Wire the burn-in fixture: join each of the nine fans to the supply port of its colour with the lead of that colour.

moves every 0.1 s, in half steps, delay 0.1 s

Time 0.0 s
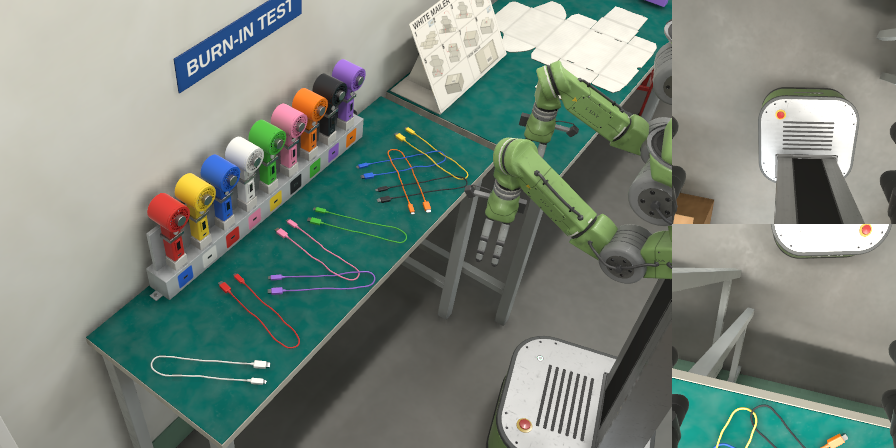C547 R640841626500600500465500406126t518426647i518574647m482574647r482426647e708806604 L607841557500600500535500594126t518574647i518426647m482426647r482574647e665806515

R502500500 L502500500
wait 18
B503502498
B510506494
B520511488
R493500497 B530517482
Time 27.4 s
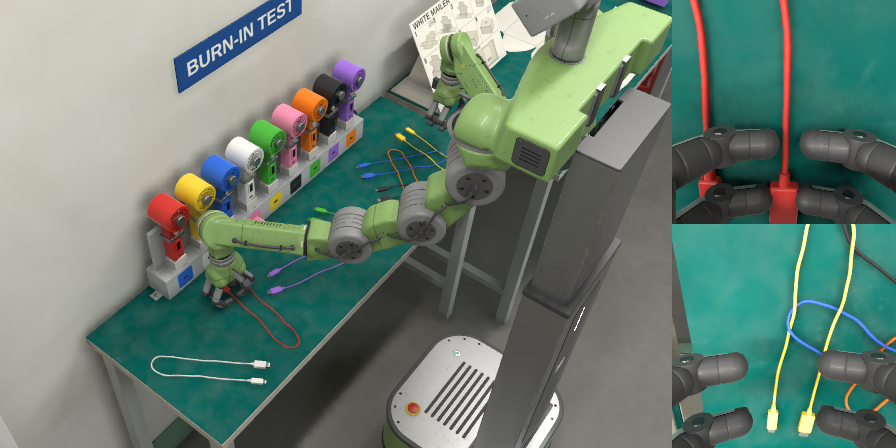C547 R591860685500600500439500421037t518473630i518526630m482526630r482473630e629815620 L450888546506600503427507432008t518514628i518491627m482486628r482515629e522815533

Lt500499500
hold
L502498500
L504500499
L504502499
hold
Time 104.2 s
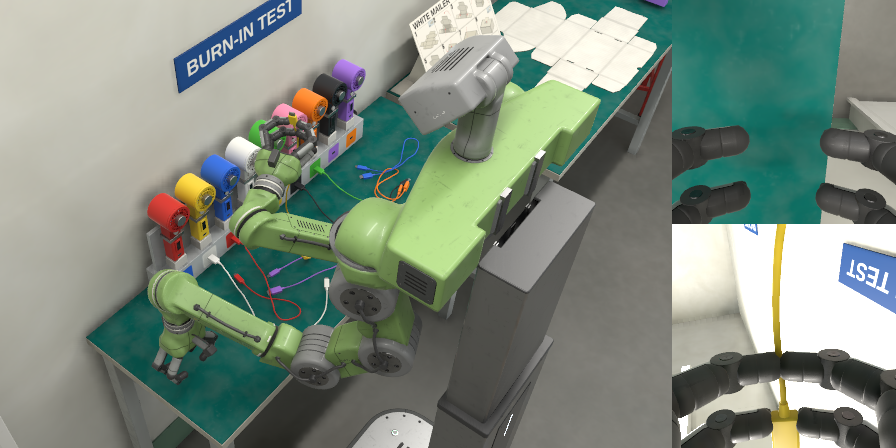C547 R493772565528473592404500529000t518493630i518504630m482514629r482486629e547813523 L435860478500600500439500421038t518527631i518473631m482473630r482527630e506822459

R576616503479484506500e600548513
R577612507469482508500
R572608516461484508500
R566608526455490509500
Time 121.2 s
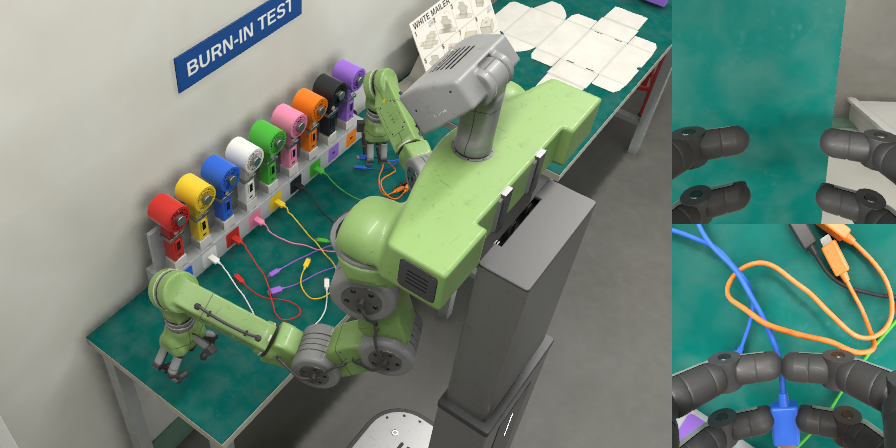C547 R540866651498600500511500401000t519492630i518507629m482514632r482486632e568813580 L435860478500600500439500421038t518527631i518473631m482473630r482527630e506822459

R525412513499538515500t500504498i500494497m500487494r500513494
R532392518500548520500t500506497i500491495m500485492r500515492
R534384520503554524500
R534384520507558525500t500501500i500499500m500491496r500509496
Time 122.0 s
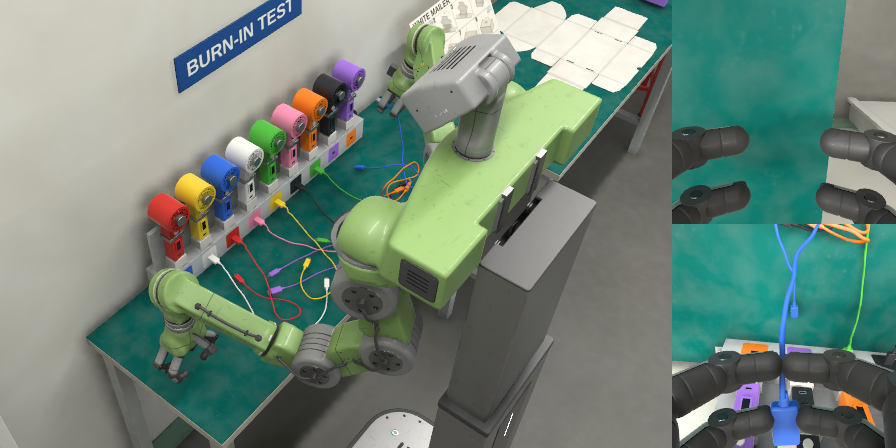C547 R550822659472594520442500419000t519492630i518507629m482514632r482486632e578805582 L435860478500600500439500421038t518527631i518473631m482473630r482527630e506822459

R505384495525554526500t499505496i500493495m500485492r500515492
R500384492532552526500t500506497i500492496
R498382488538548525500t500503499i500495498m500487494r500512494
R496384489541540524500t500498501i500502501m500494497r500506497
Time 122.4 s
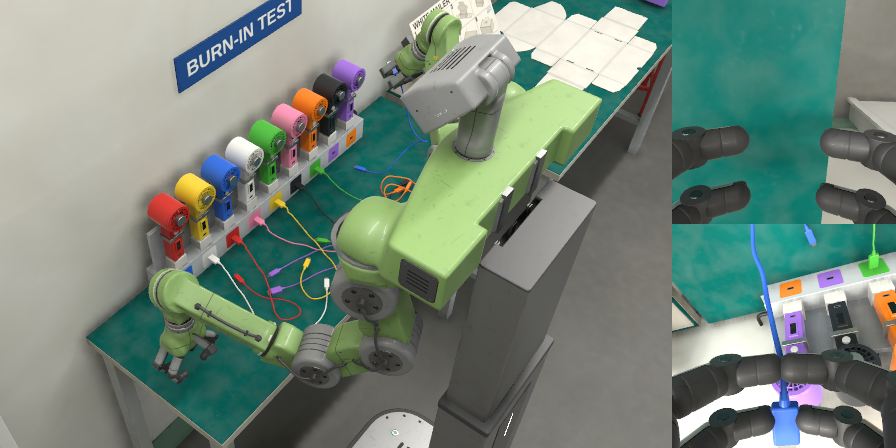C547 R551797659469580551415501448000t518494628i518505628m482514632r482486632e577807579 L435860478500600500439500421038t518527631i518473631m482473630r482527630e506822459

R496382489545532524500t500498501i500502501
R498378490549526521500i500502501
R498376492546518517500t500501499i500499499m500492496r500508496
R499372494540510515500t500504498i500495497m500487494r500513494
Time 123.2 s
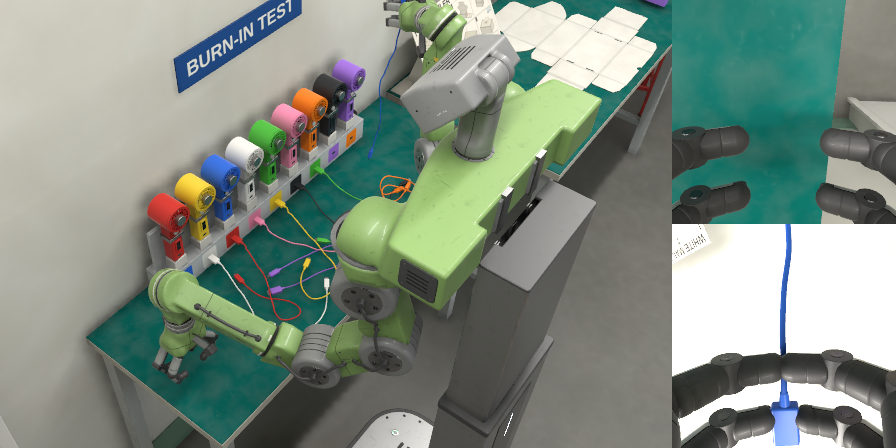C547 R550748657473534590404500472000t518494629i518505628m482514632r482487632e571801586 L435860478500600500439500421038t518527631i518473631m482473630r482527630e506822459

hold
hold
Rt500502499i500497498m500489495r500511495
Rt500505497i500493496m500485492r500515492
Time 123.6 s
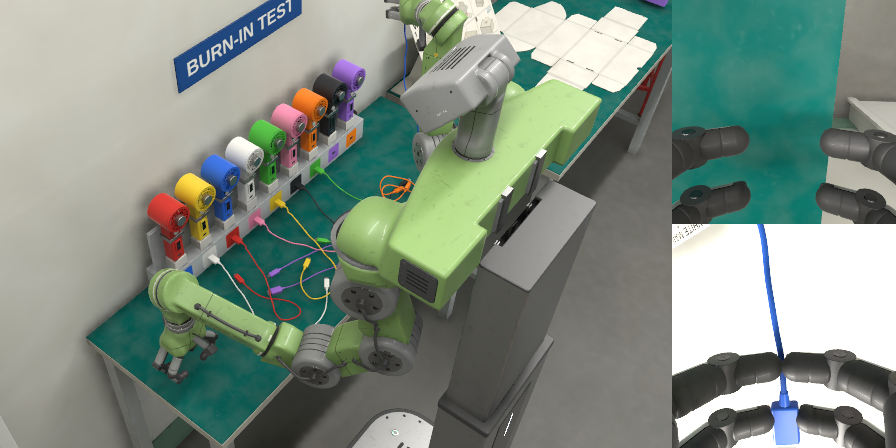C547 R550746657474533590404500472000t518492630i518507629m482515632r482486632e571800586 L435860478500600500439500421038t518527631i518473631m482473630r482527630e506822459

Rt500506497i500492496
R503498495t500503499i500495498m500488494r500512494
Rt500498501i500502501m500494497r500506497
hold
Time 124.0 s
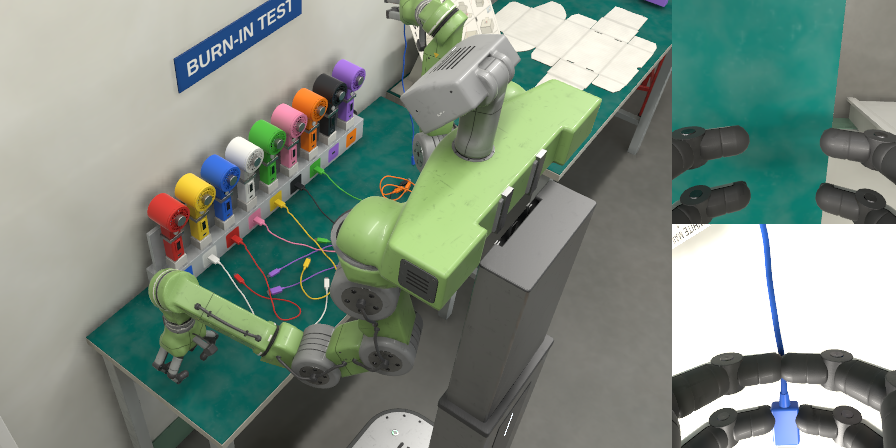C547 R550746657474533590404500472000t518494629i518505628m482514632r482487632e571800586 L435860478500600500439500421038t518527631i518473631m482473630r482527630e506822459

Ri500502501
Rt500501499i500499499m500491496r500508496
Rt500504498i500495497m500487494r500513494
Rt500506497i500492496m500485492r500515492 B500504500
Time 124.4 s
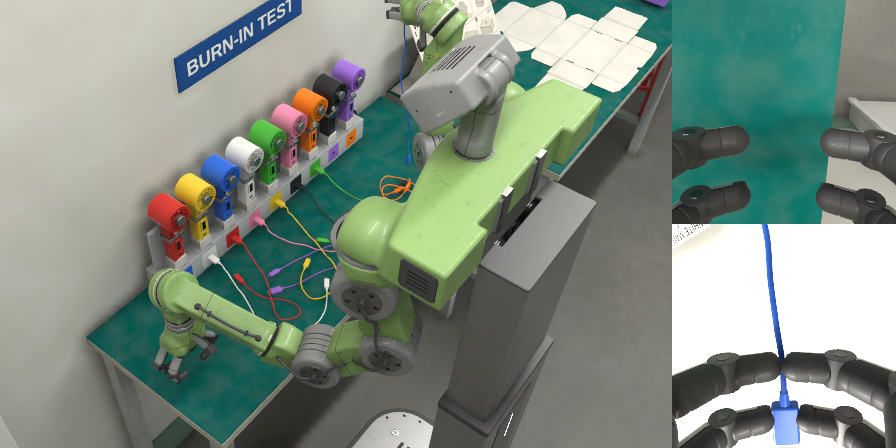C547 R550746657474533590404500472000t518492629i518507629m482514632r482486632e571800586 L435860478500600500439500421038t518527631i518473631m482473630r482527630e506822459

Rt500505497 B500515500
Rt500500499i500499500m500491496r500509496 B500530499
Rt500498501i500502501m500494497r500506497 B500542498
B500547499
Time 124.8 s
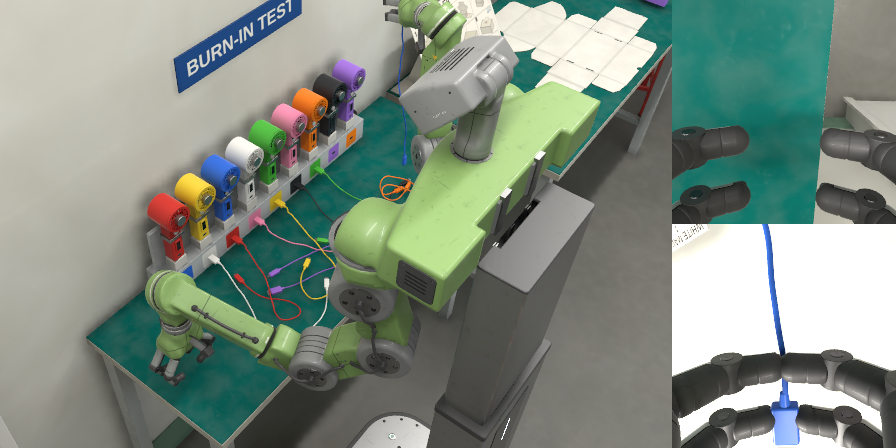C547 R548747655474534590404499472000t518493629i518505628m482514632r482487632e567800581 L433859475499600500439499421038t518527631i518473631m482473630r482527630e502822454

R493492485 B500544499
Rt500502499i500497499m500489495r500511495 B500533499
Rt500505497i500493496m500485492r500515492 B500517499
Rt500506496i500492495
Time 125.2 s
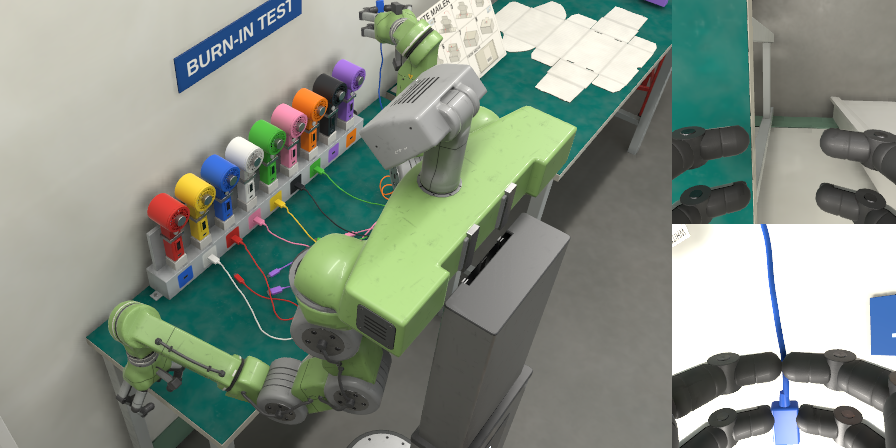C547 R534745634474533591404501473000t518492629i518506629m482514632r482486632e556800566 L419861457501600501439501421038t518527631i518473631m482473630r482527630e491822439

Rt500503498i500497498m500489494r500511494
Rt500498501i500502501m500494497r500506497
hold
Ri500502501
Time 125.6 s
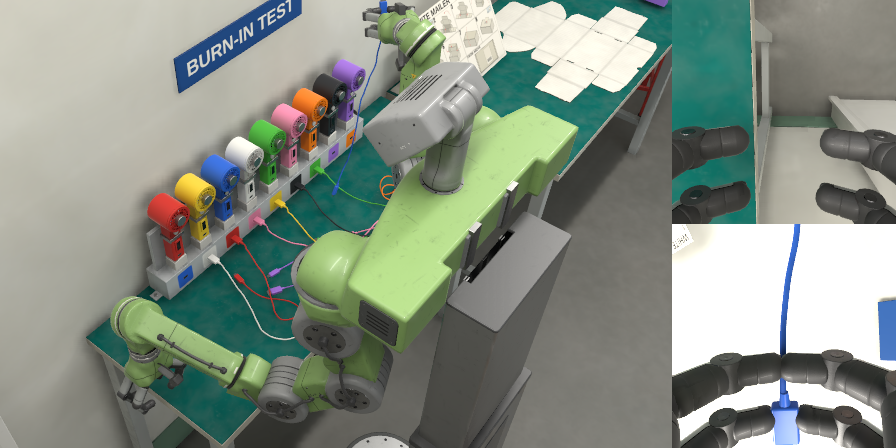C547 R538747640474534590404499473000t518493629i518506628m482514632r482486632e557800566 L421859461499600500439499421038t518527631i518473631m482473630r482527630e491822440

Rt500502499i500498499m500491495r500509495
Rt500505497i500494497m500486493r500513493
Rt500506497i500492496m500485492r500515492
Rr500514492
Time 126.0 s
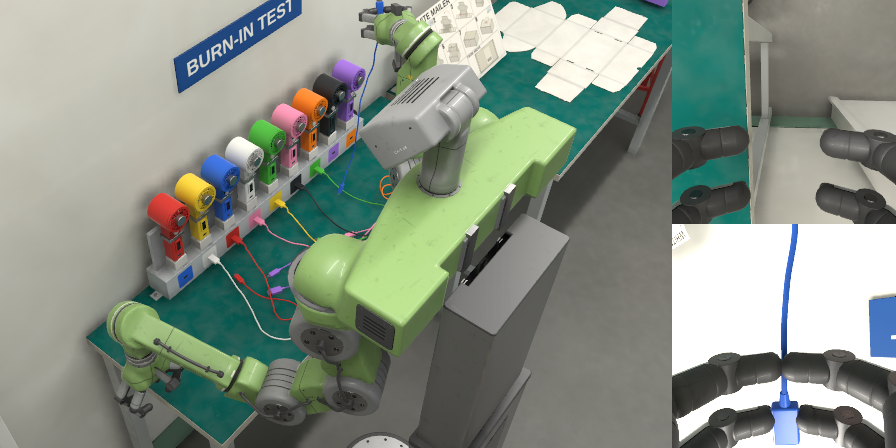C547 R535746637474533591404500472000t518493629i518506628m482514631r482486632e556800566 L420860459500600501439500421038t518527631i518473631m482473630r482527630e491822439

Rt500499500i500501500m500492496r500508496
R502498498t500498501i500502501m500494498r500506498
R492498489i500502501
R482500479502498500500t500500499i500500499m500492497r500508497
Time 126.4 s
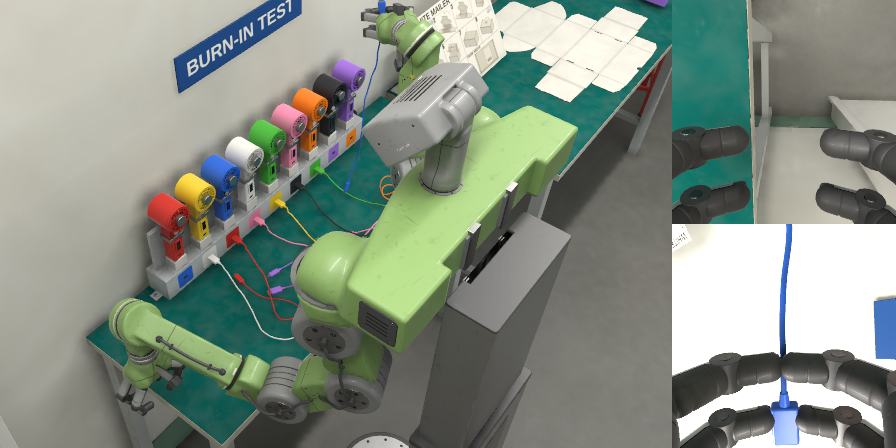C547 R536746638474533591404500473000t518492629i518507629m482514632r482486632e556800566 L420860460500600500439500421038t518527631i518473631m482473630r482527630e491822440

R473500465t500503497i500495497m500488493r500512493
R466500452502500502500t500505496i500492495m500485491r500515491
R463500444502500502500t500505498
R462498440t500501500i500499500m500490495r500510495
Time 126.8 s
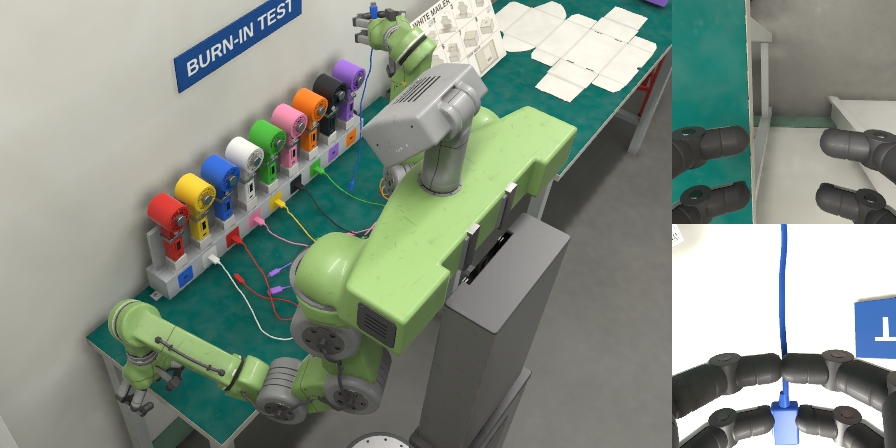C547 R531746631473532591404500472000t518493628i518505627m482514631r482486632e552802562 L420860459500600500439500421038t518527631i518473631m482473630r482527630e491822439

R456498431502498500500t500498502i500503502m500494498r500506498
R448498421t500498501
R437498406500494500500
R428498394500488500500t500502499i500497499m500490495r500510495
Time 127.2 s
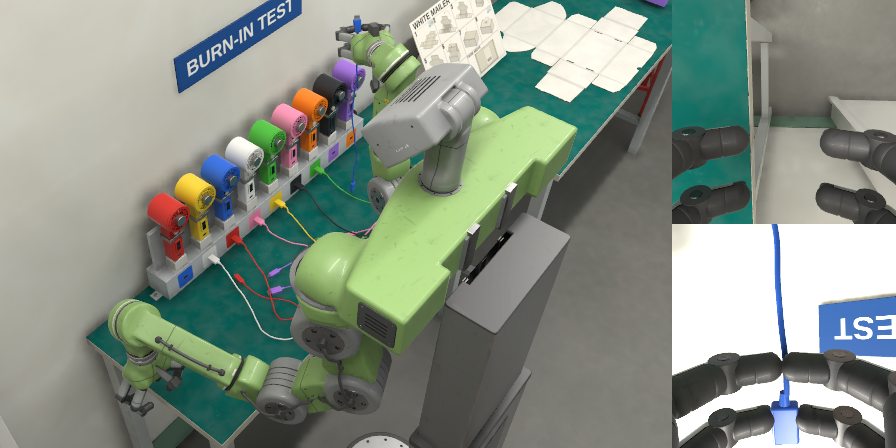C547 R521746617473531591404500471000t518492629i518507629m482514632r482486632e544803552 L420860459500600500439500421038t518527631i518473631m482473630r482527630e491822440

R425498388500478500500t500505497i500493496m500486492r500514492
R425498388498468500500t500506497i500491495m500485491r500515491
R427498390498458500500t500504498i500495497m500487493r500513493
R428500392500448500500t500498501i500502501m500494497r500507497
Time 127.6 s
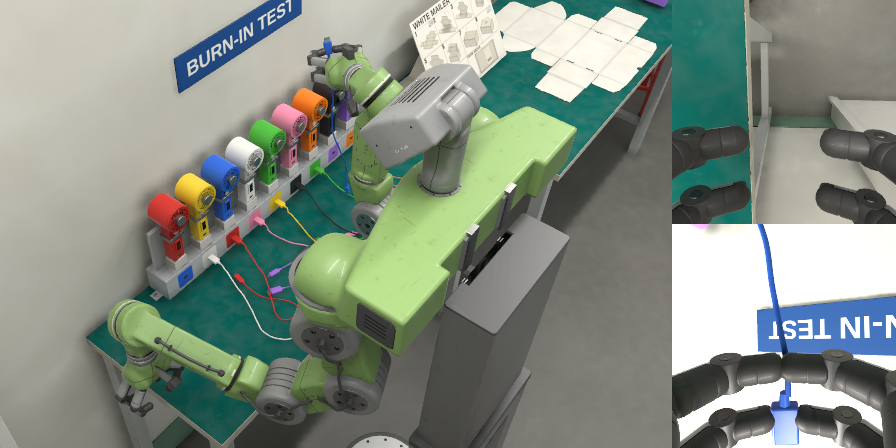C547 R502746591457531585411500454000t518494628i518505628m482514631r482486632e535803533 L420860459500600500439500421038t518527631i518473631m482473630r482527630e491822440

R428500394500440500500i500503501r500506497
R426500394498436500500i500502501
R426498394498434500500t500501500i500499500m500492497r500508497e502500498
R424498393500432500500t500504498i500495497m500488494r500512494e497500505
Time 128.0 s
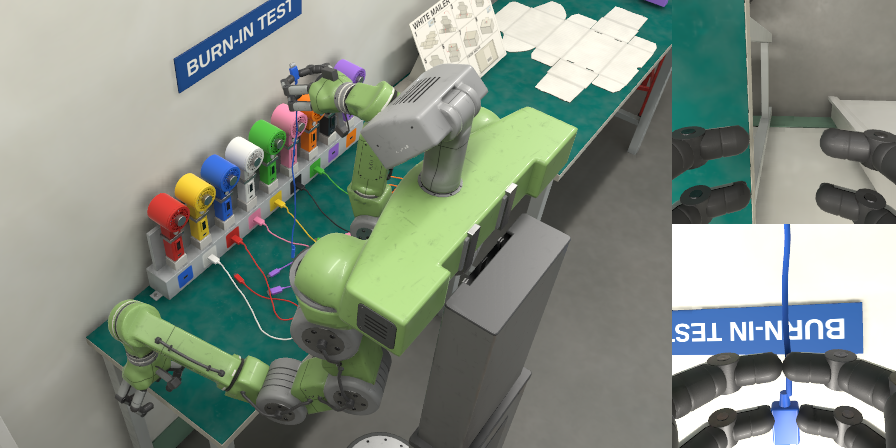C547 R485746568426531560437500422000t518492629i518508629m482515632r482486632e535803529 L420860459500600500439500421038t518527631i518473631m482473630r482527630e491822440

R426498392500434500500t500506497i500492495m500485492r500515492
R426500392498440500500i500492496
R424500391498450502500t500500499i500498499m500490495r500510495
R424498391500458502500t500498501i500502501m500494497r500506497
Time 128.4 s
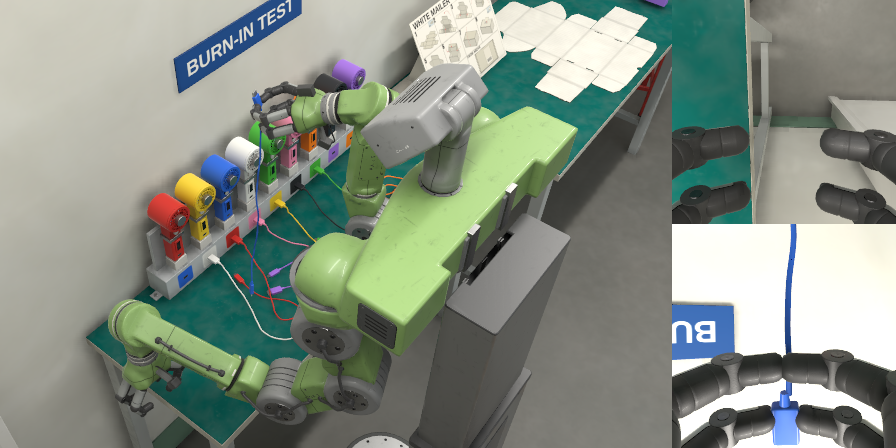C547 R471746548409531527472500404000t518494629i518506628m482514632r482487632e531803530 L420860459500600500439500421038t518527631i518473631m482473630r482527630e491822440

R423498389500468500500t500498501
R423498389500478500500
R431498397500488502500t500502499i500497499m500490495r500510495
R442496410500494502500t500505497i500493496m500486492r500514492
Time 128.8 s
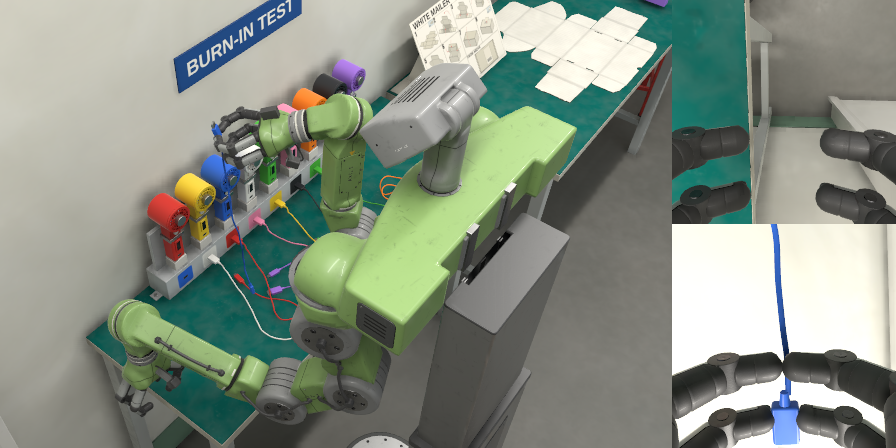C547 R454746525405532506494500400000t518492629i518507629m482515632r482486632e521803519 L420860459500600500439500421038t518527631i518473631m482473630r482527630e491822440

R450498424500496500500t500506497i500492496m500485492r500515492
R460498441t500503498i500495497m500487493r500513493
R479498467t500498500i500502501m500493497r500506497
R496498489t500498501m500494498
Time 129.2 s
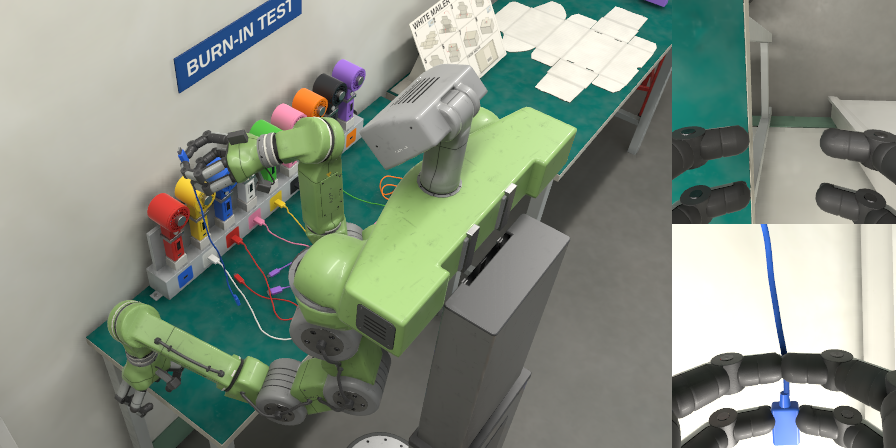C547 R441746507405532503497500400000t518494629i518505628m482514631r482487631e516801506 L420860459500600500439500421038t518527631i518473631m482473630r482527630e491822440

Ri500502501
Rt500501500i500499500m500492497r500508497
R504498501500498500500t500504498i500495497m500488494r500512494
Rt500506497i500492496m500485492r500515492
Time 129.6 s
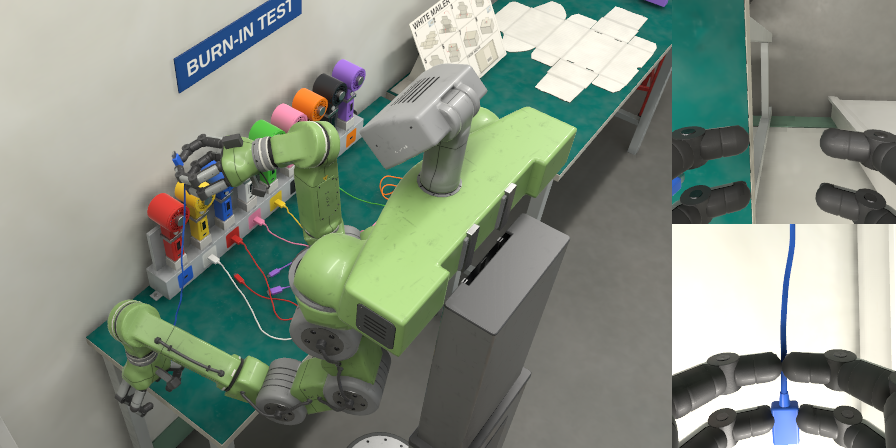C547 R441746506405531503497500400000t518492629i518507629m482514632r482486632e516801506 L420860459500600500439500421038t518527631i518473631m482473630r482527630e491822440

R502504498
R490530478499494496500t500500499i500499500m500491496r500509496
R482562459500488490500t500498501i500502501m500494497r500506497
R492594459501484484500
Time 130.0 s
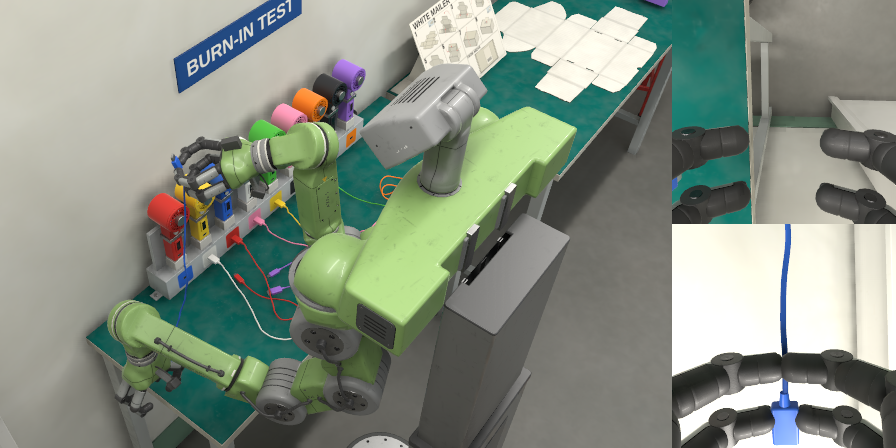C547 R439751503406534499501500400000t518493629i518506628m482514632r482486632e518805505 L420860459500600500439500421038t518527631i518473631m482473630r482527630e491822439

R515614471500480480500
R543620490502480477500t500502499i500497499m500489495r500511495
R564616502503484475500t500505497i500493496m500485492r500515492
R573614506504490471500t500506497i500492496
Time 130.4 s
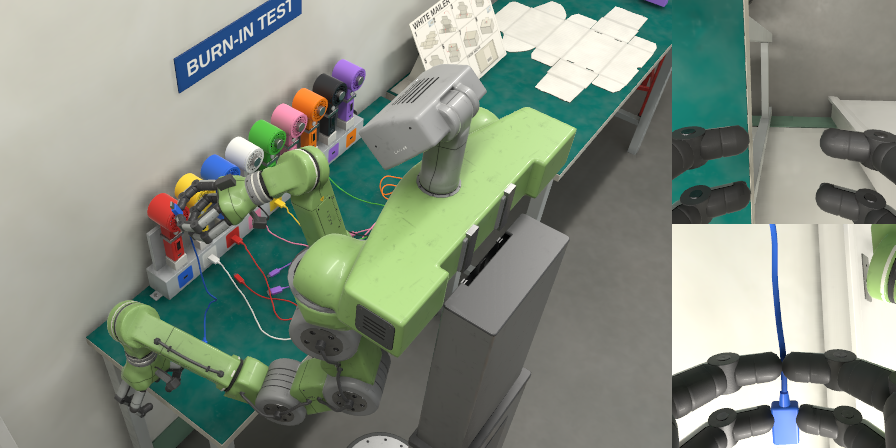C547 R441772498412545489512500401000t518492630i518507629m482514632r482486632e526814508 L420860459500600500439500421038t518527631i518473631m482473630r482527630e491822440

R573612508506496466500t500503498i500495497m500488493r500512493
R568612513506504460500t500498501i500502501m500494497r500506497
R561610523505512454500
R550608535505522452500i500502501
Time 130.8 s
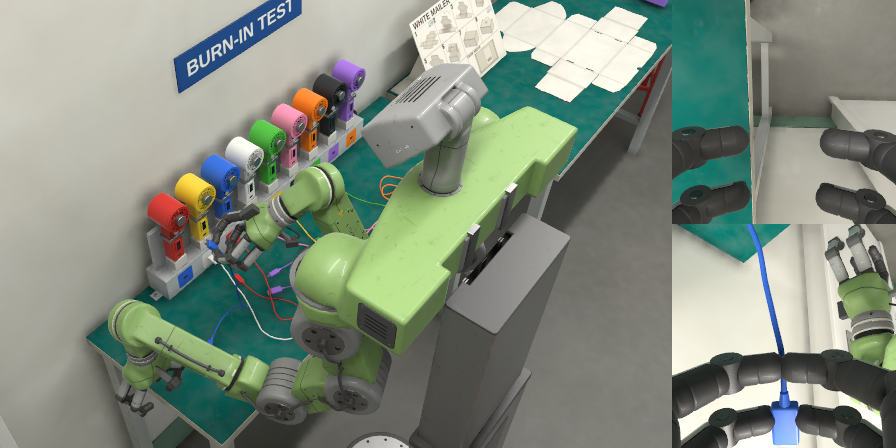C547 R456796500425565488516500401000t518493629i518506628m482514632r482486632e542822510 L420860459500600500439500421038t518527631i518473631m482473630r482527630e491822440

R540608547503532453500t500501499i500499499m500492496r500508496
R525608556500540457500t500504498i500495497m500487494r500513494
R510606561499548464500t500506496i500492495m500485491r500515491
R493606560496554470500m500485492r500515492
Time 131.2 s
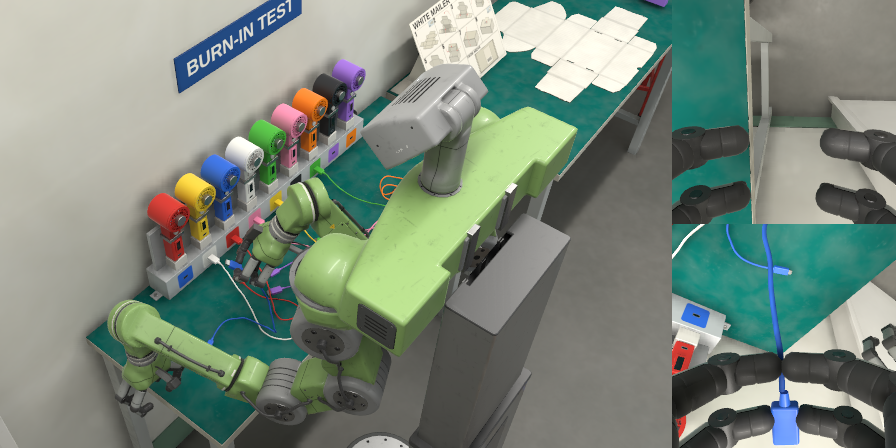C547 R466823511452588504490499401000t518493629i518506628m482514632r482486632e549823511 L420860459500600500439500421038t518527631i518473631m482473630r482527630e491822440

R479606559495556474500t500500499i500499500m500491496r500509496
R464608554494550479500t500498501i500502501m500494497r500506497
R452610548492544481500
R445612543491534485500i500502501
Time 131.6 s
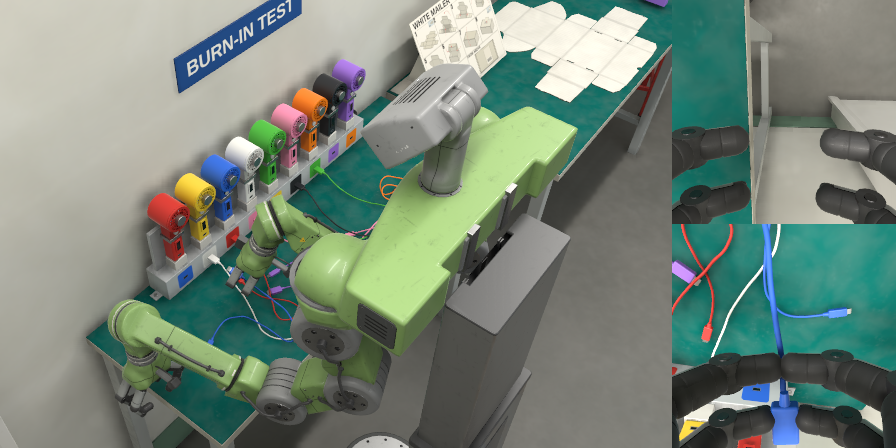C547 R460847523474595514453500412000t518492629i518506628m482514632r482486632e542827513 L420860459500600500439500421038t518527631i518473631m482473630r482527630e491822440

R443612544492524489500t500502499i500497499m500489495r500511495
R443614542495516493500t500505497i500493496m500485492r500515492
R445608539495510497500t500506497i500492496
R448584537t500503499i500495498m500488494r500512494
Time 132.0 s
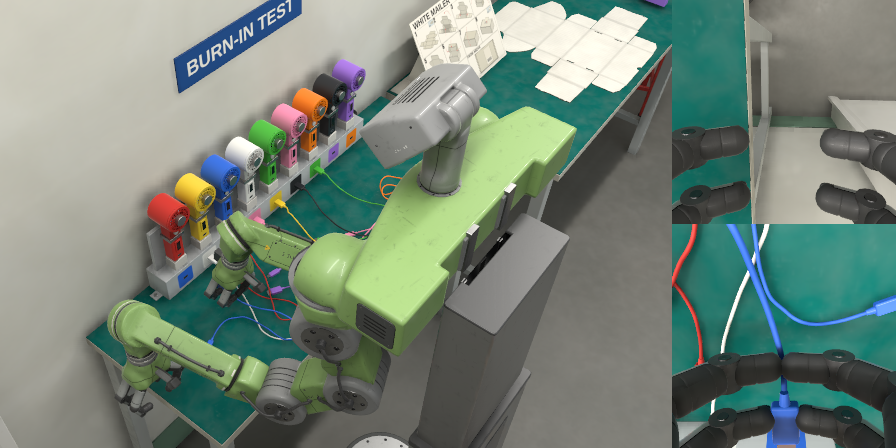C547 R450869531485598513440501420000t518493629i518506628m482514632r482486632e534827516 L420860459500600500439500421038t518527631i518473631m482473630r482527630e491822440

R452556536499502504500t500498501i500502501m500494497r500506497
R463528528499500504500
R475508517
R487498509t500501499i500499499m500492496r500508496
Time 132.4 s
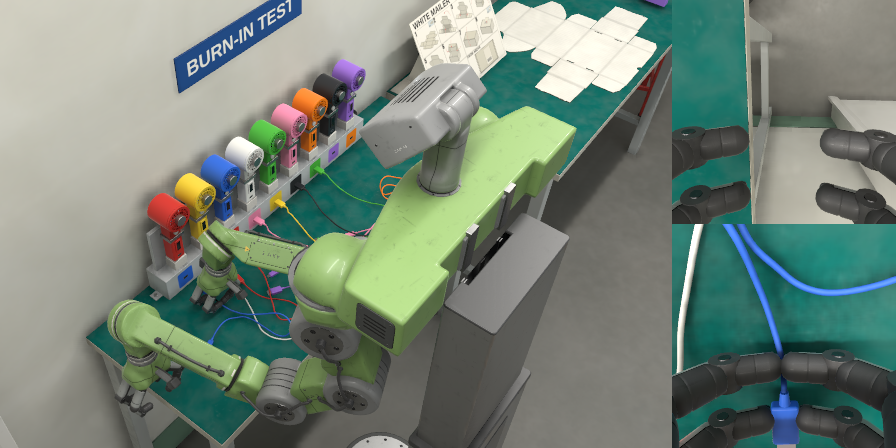C547 R440883539486598511437500422000t518492629i518507629m482514632r482486632e526824519 L420860459500600500439500421038t518527631i518473631m482473630r482527630e491822439

Rt500504498i500495497m500487494r500513494
Rt500506497i500492496m500485492r500515492
hold
Rt500501500i500499500m500491496r500509496
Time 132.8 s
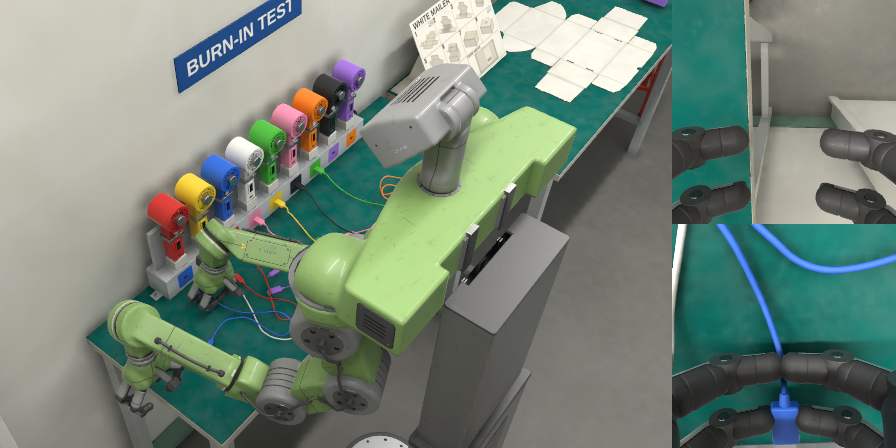C547 R439883540485598511438499422000t518493629i518505628m482514631r482486632e524823520 L420860459500600500439500421038t518527631i518473631m482473630r482527630e491822439

Rt500498501i500502501m500494497r500506497
hold
R500498500
Rt500502498i500497498m500489495r500511495
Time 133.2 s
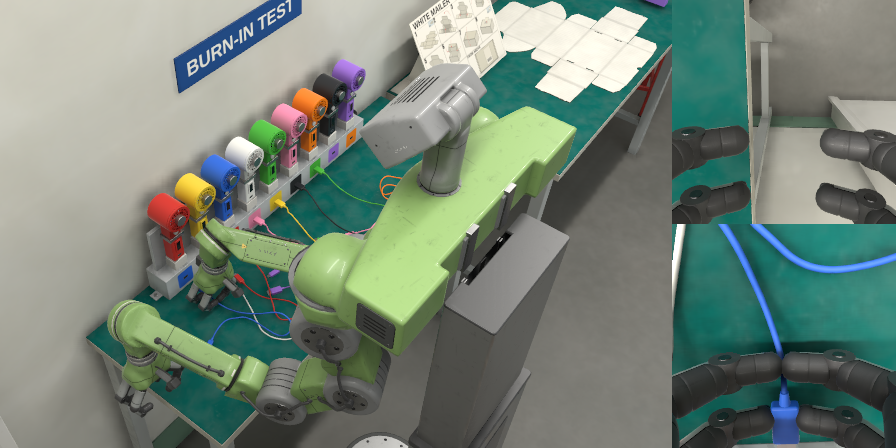C547 R438883540485598511438499422000t518492630i518507629m482514632r482486632e524823520 L420860459500600500439500421038t518527631i518473631m482473630r482527630e491822439

Rt500505497i500493496m500485492r500515492
Rt500506497i500492496
Rt500503499i500495498m500488494r500512494
R497496507502500500500t500498501i500502501m500494497r500506497
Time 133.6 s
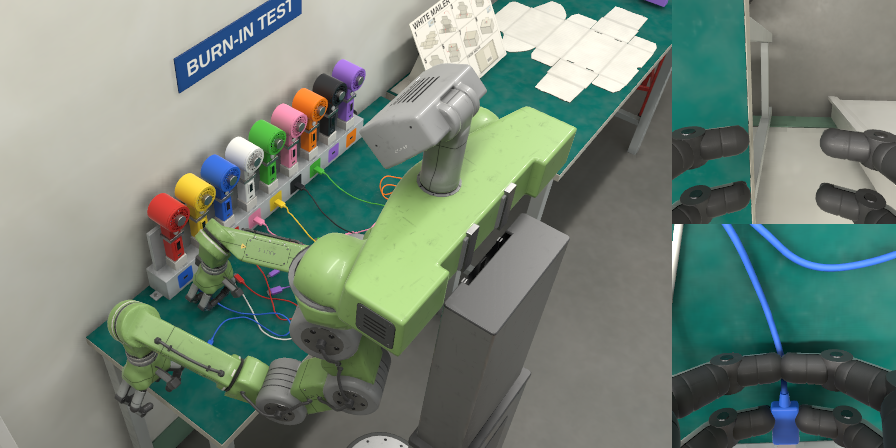C547 R438883540485598511438499422000t518494629i518505628m482514632r482486632e524823520 L420860459500600500439500421038t518527631i518473631m482473630r482527630e491822439

R485494517
R474494523502498500500i500502501
R470496524t500503498i500496498m500488494r500512494
R476498521t500512491i500483487m500475483r500525483
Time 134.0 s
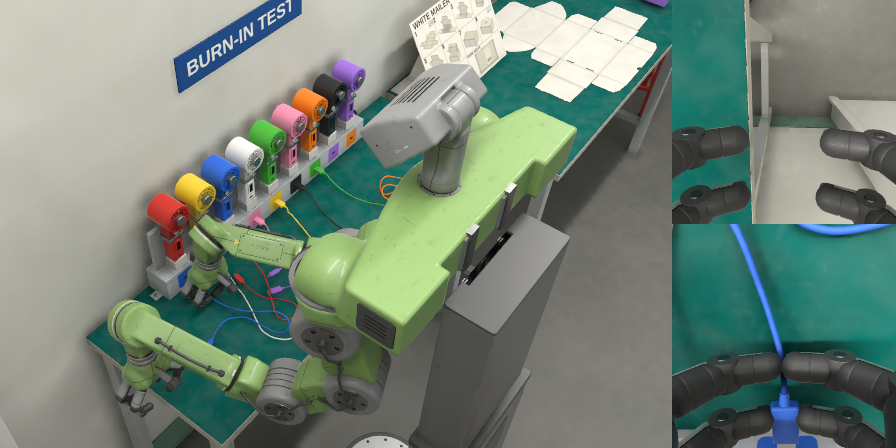C547 R433882544486598512438501421000t518492629i518507629m482514632r482486632e518819522 L420860459500600500439500421038t518527631i518473631m482473630r482527630e491822439

R483496516t500520485i500473477m500466472r500534471
R492498510500500500500t500517487i500476479
R495498507t500512491i500481485m500470478r500530478
R497496505t500513490i500478483m500469477r500531476
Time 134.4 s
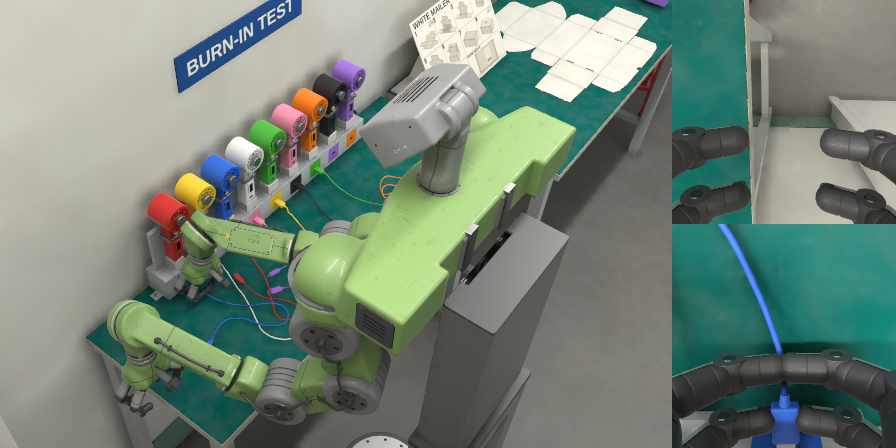C547 R430882546486598512438501421000t518495628i518505628m482514631r482487631e515816523 L420860459500600500439500421038t518527631i518473631m482473630r482527630e491822439

R499494504t500517486i500474477m500465470r500535469
R499492504
R497490505
R495490505t500518486i500473476
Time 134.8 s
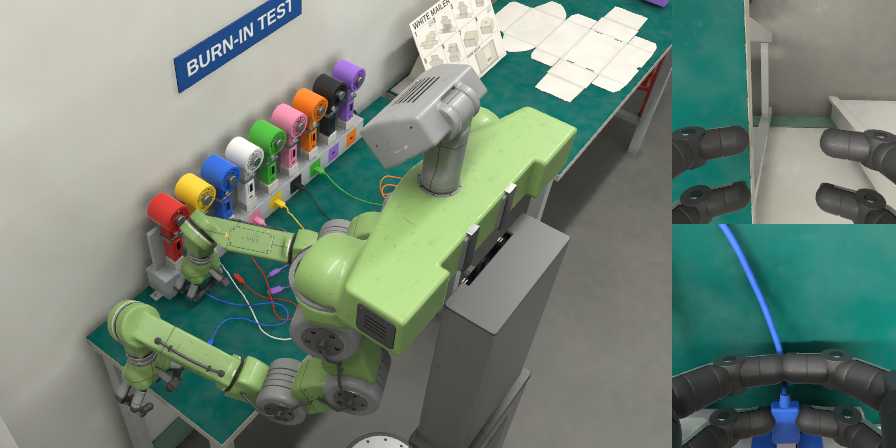C547 R430882547486598512438501421000t518495628i518505628m482514631r482487631e515816524 L420860459500600500439500421038t518527631i518473631m482473630r482527630e491822439

R493490507
R492492510502500502500
R488494511503500504500m500464469
R486494513r500535469
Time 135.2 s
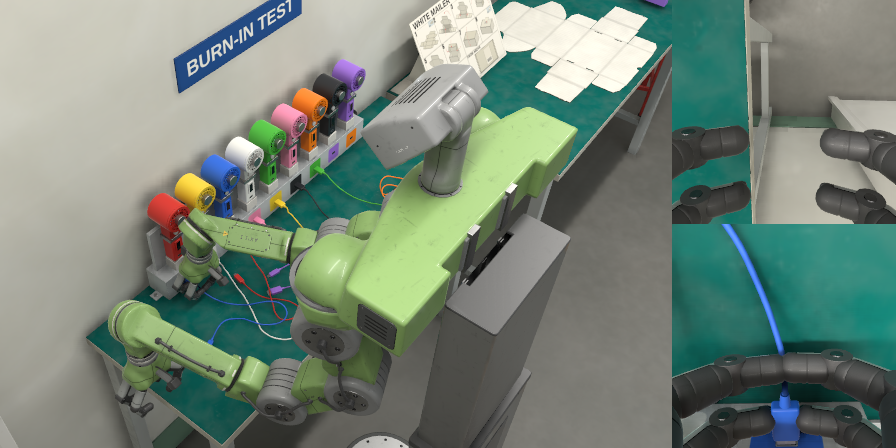C547 R430881547486598513438501421000t518495628i518505628m482514631r482487631e514815524 L420860459500600500439500421038t518527631i518473631m482473630r482527630e491822439

R485492515503500504500
R483492516503500506500
R479492518503500506500
R481492518503500504500
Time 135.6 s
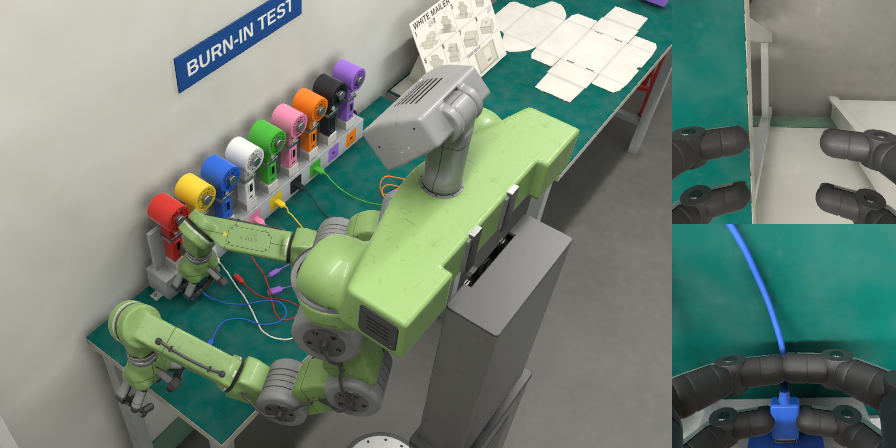C547 R428882548484598514438501421000t518495628i518505628m482514631r482486631e513814524 L420860459500600500439500421038t518527631i518473631m482473630r482527630e491822440

R481494518503500504500m500464470
R481494518
hold
hold
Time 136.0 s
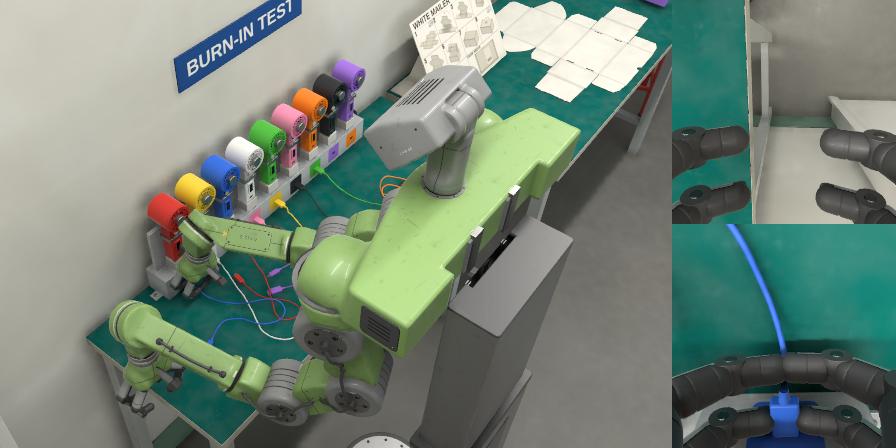C547 R428882548483597515438501421000t518495628i518505628m482514631r482486631e513814524 L421860459500600501439500421038t518527631i518473631m482473630r482527630e491822440

R488494513i500473476m500465470r500535470
R493494507t501509492i500482486m500473480r500527480
R499494504t500493500i500503498m500494494r500506494
R502492502t500479503i500520502m500511499r500489499
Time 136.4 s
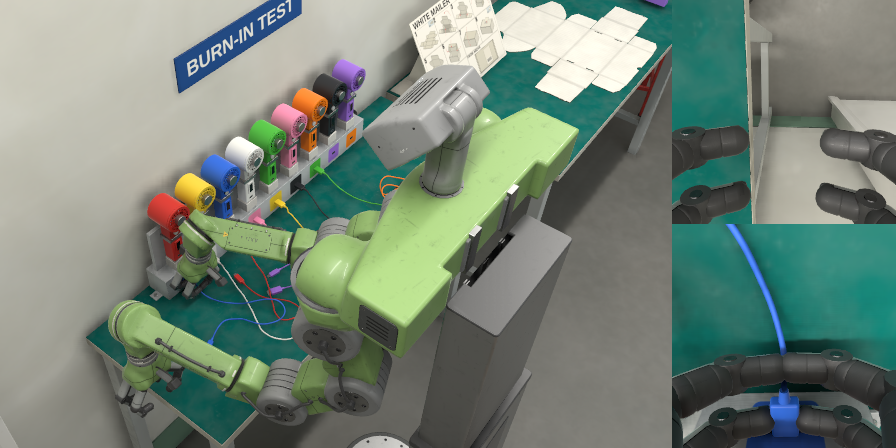C547 R428882548483597515438501421000t518494628i518505627m482514631r482487631e514815524 L420860459500600500439500421038t518527631i518473631m482473630r482527630e491822440

R502492502t500479504i500524503m500514499r500485499
R502492500i500525504m500515500r500484500
R506494499i500510502m500508501r500492501
R506492497i500502500m500502500r500498500
